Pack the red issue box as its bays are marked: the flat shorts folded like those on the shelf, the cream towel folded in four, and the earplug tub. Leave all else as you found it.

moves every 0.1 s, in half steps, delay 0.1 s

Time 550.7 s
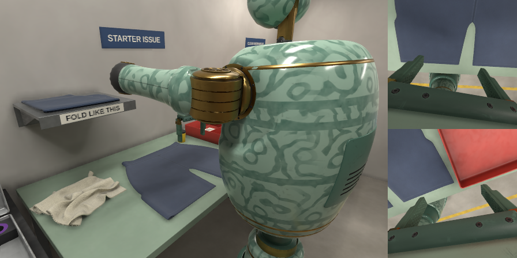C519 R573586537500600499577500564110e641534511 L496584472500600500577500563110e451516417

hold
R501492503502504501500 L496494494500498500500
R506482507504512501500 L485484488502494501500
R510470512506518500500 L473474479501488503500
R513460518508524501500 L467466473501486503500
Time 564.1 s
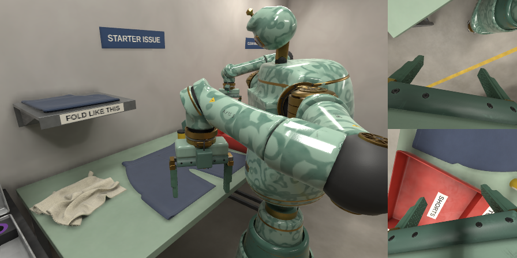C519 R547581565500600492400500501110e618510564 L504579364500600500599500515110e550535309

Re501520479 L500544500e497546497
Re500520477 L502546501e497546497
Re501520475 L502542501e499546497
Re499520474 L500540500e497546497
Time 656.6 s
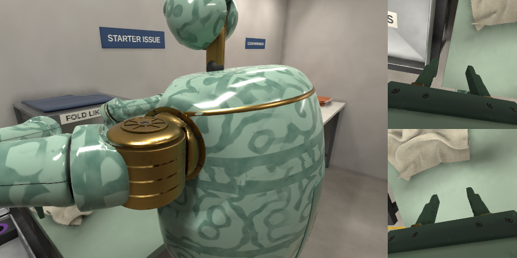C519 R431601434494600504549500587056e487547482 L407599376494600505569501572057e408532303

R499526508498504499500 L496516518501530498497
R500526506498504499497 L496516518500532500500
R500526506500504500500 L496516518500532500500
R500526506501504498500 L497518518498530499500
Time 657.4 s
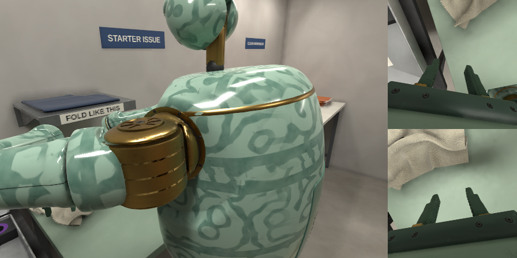C519 R430613438496600503554500584053e489554482 L404607384498600504594500534051e407539311

R497526509 L496518518498532499500
R497524509498504499500 L496518518500530500500
R494520511498504499500 L493518519500530500500
R493520512499504497500 L490520520500530500495
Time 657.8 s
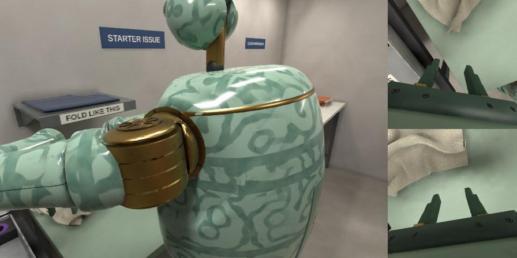C519 R429619440497600502557500582050e490557481 L403611388500600503600500508051e407544316

R491520514 L488522521499532502500
R490518515500502500497 L485522522499532502500
R488516515500504500500 L487524523497532501500
R487516517 L487522523497530501497
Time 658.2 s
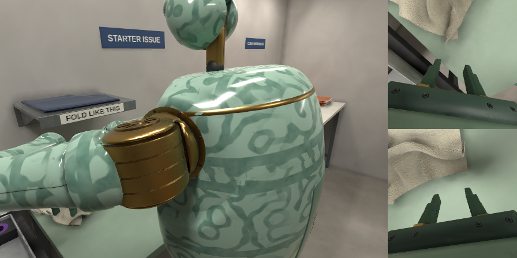C519 R427623443498600502559500581048e489559480 L401616392500600502599500488046e408547321

R487516517498502499500 L487522523499530502500
R487514517498502499500 L487524523499530502500
R487514519499504497500 L487524523499532502500
R487514517 L486522520499530502497
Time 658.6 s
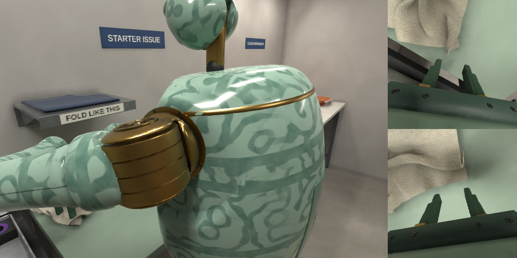C519 R425626446499600500560500580047e489561479 L398621397501600501594500466043e409551327

R489512513 L489516517500524500500
R493508508 L494512511500516500500
L496504505499508502500
R499500502500502500500 L499500502
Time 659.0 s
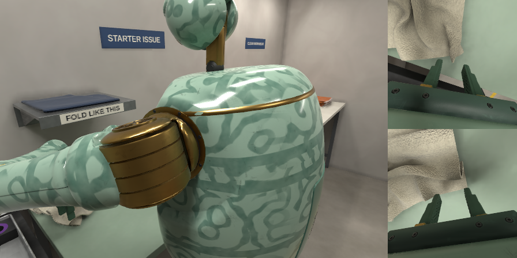C519 R422629449500600500561500579047e488562477 L395625401501600500586499449040e411554332

hold
hold
hold
hold
hold
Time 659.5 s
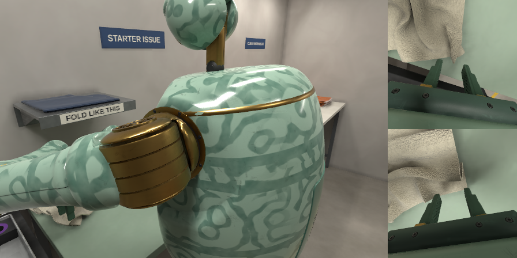C519 R422629449500600500562500578047e488562477 L395625401500600500586500448040e411554333

L501498498
hold
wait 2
R499504502500500500497 L501504503500504500500
R497508503 L503510503500508500500
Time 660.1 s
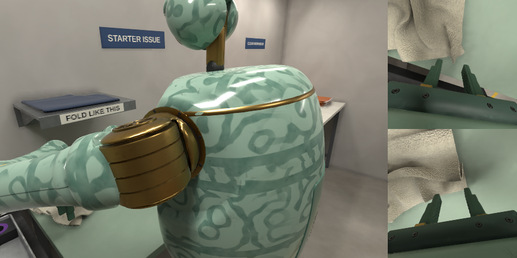C519 R422629449500600500562500578047e488562477 L395625401500600500585500448040e411554333

R494512504 L504516506502512501500
R495514507 L506518507502514501500
R496516505 L505520504500512500500
R497518503 L503518503500510500500
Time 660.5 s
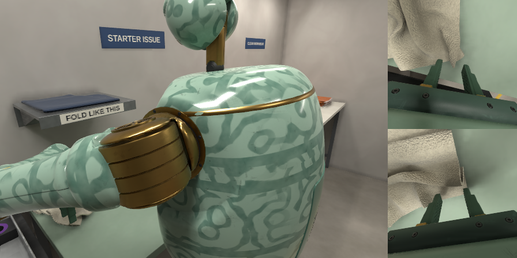C519 R421632451500600500562500578044e487564475 L396629402500600500580500440040e412557334

R500518500 L503520503
R502518501 L502520501
R500514500 L500516500
R500512500 L500510500
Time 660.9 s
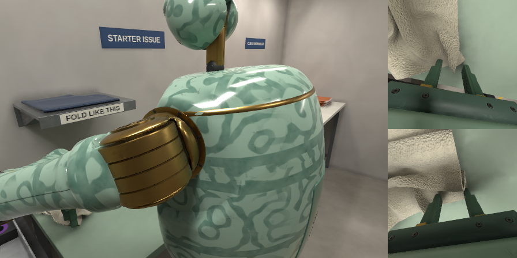C519 R420635451500600500562500578044e487565474 L396633402500600500578500438040e413560335

L500506500
hold
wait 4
L497500501
hold
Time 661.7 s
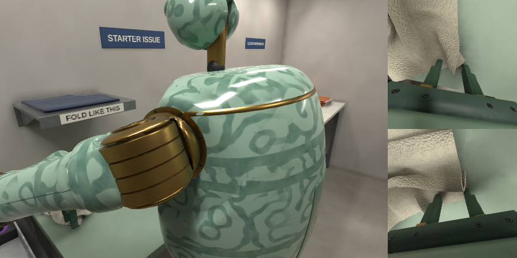C519 R420636451500600500562500578044e487565474 L396634402500600500579500438040e413560335

hold
hold
R502510501500500500492 L499500502500500500495
hold
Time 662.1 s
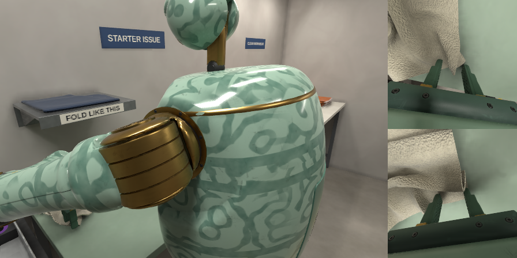C519 R420635451500600500562500578041e487565474 L396634403500600500579500438040e413560335

hold
R502510501
R502510501500500500495 L500500500500500500493
hold
hold
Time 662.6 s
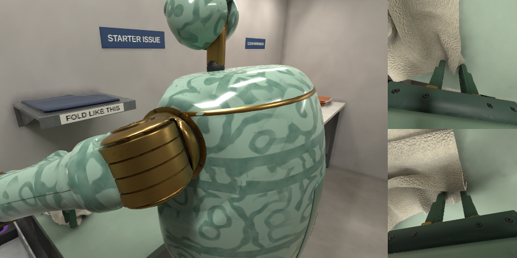C519 R420636451499600500562500578031e487565474 L396634403500600500579500438028e413560336

hold
R502510501501500498494 L502500501500500500496
hold
hold
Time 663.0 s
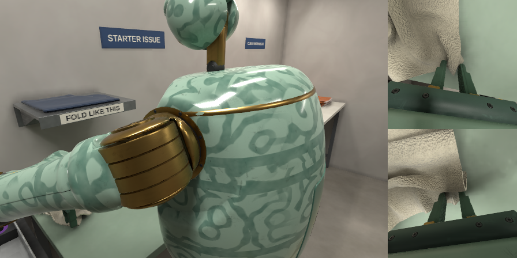C519 R420635451500600500562500578026e487565474 L397634403500600500579500438024e413560335

hold
R504508501500500500495 L499500502500500500494
hold
hold
hold
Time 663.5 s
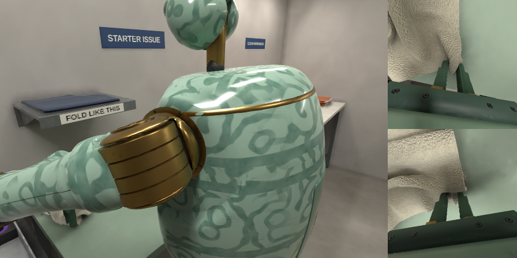C519 R420635451499600500562501578021e487565474 L396634403500600500579500438018e413560336

R504508501501500498494 L500498500500500500496
hold
L500500500
hold
R502508501500500500494 L502500501500500500495
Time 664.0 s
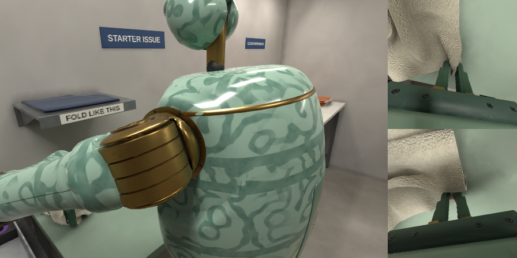C519 R420635451500600500562500578015e487565474 L396634403500600500579500438014e413560336

hold
hold
hold
R504508501501500498497 L499500502500500500497
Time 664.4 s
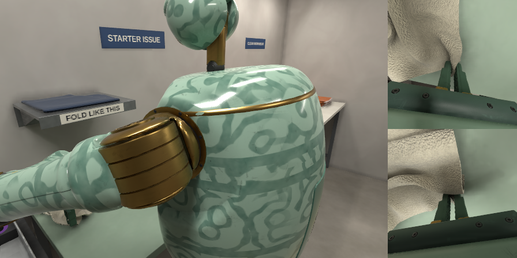C519 R420635451499600500562501578010e487565474 L397634403500600500579500438008e413560336

hold
R502506501 L500500500500500500504
hold
L500500500500500500495
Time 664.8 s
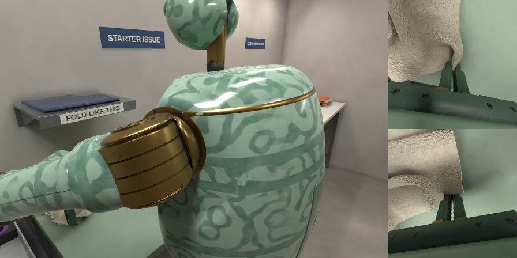C519 R420635451500600500562500578006e487565474 L397634403500600500579500438006e413560336

hold
hold
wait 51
R511496498500492500500 L511490498500494500500
R521484495500484500500 L522480493500488500500
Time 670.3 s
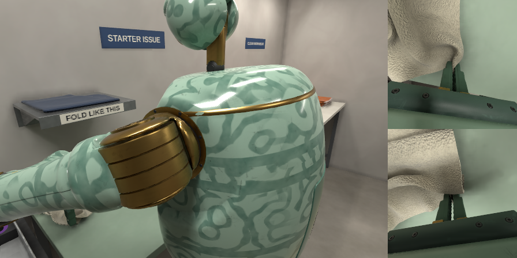C519 R420635451500600500562500579006e488565475 L397634403500600500579500438003e413560335

R531472490500480500500 L532472488498484499500
R536462488500478500500 L539466487498482499500
R538462489500486500500 L542466486
R540462489 L541466487
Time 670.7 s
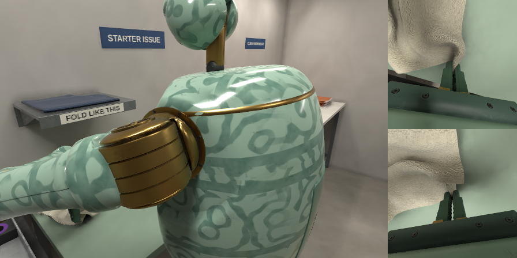C519 R427629449499600500550500587005e492562481 L404628401499600500585501448003e411556331

R543462488 L543464488
R542462490 L543464488
R542462490 L540462489
R540460491 L537462492
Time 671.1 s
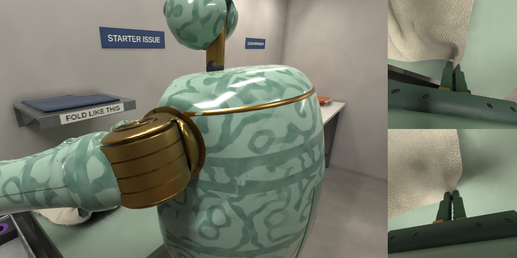C519 R436622446499600500549500587005e497558487 L412620399499600500585501448003e409551328

R534458494 L536458496
R530456498 L532458499
R529452502e515476518 L527454502
R526450503 L525452503
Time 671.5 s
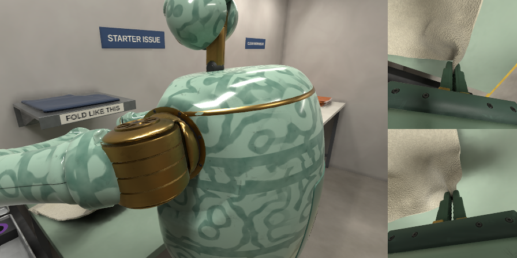C519 R442614446499600500549500587005e499554490 L419613398499600500585501448003e408547328

R524448505 L522448504
R521448506 L521448508
R521448508 L521448508
R519448507 L521448508
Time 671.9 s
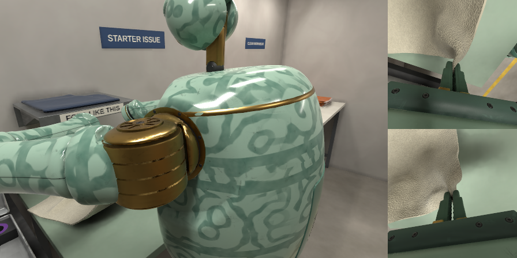C519 R447603447499600500549500587005e502547494 L423602399499600500585501448003e407540329

R519448507 L519448507
R519448507 L519448507
R521446508 L519448507
R518446509 L521448508498498499500
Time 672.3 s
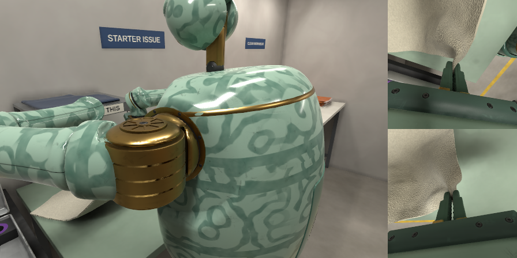C519 R451592448500600500549500587005e505540496 L427591401499600500585501448003e407532332

R516446508 L519448507
R515446506 L514448507
R514446507 L512448507
R512446507e511472504 L510446508
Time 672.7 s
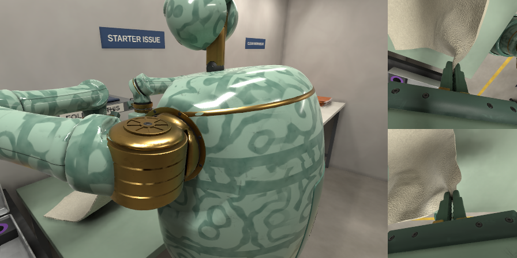C519 R455579450500600500549500587005e509529498 L431579403500600500585500448003e409521335

R511446506 L508444507
R508446507 L508444507
R506444507 L508446507
R506444507500498500500 L508446507
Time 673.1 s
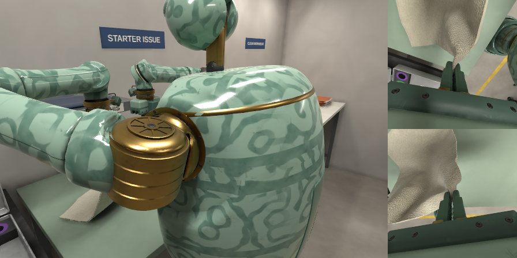C519 R457568452500600500549500587005e511523499 L433567404500600500585500448003e411512336

R508444507 L506446507
R508446507 L506448507
R507458505 L507458505
R503472503 L505470504
